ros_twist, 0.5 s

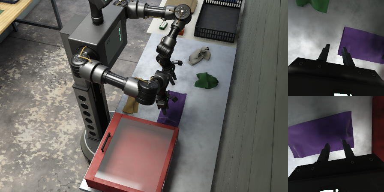R 488 -93 58, 20 1 -98, 8 -100 0, 40. L 466 137 84, 37 3 -93, 8 -100 0, 40. Base. Camera 798 -1168 1545, -25 59 -77, 93 36 -3

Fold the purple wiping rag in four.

right_twist: {linear: {x: 0.034, y: 0.108, z: -0.020}, angular: {x: -0.02, y: 0.31, z: 0.00}}
right_gripper: {position: 0.040}
left_twist: {linear: {x: 0.064, y: 0.096, z: 0.054}, angular: {x: 0.00, y: 0.04, z: -0.07}}
left_gripper: {position: 0.036}
cmd_vel: {linear: {x: 0.000, y: 0.000}, angular: {z: 0.000}}
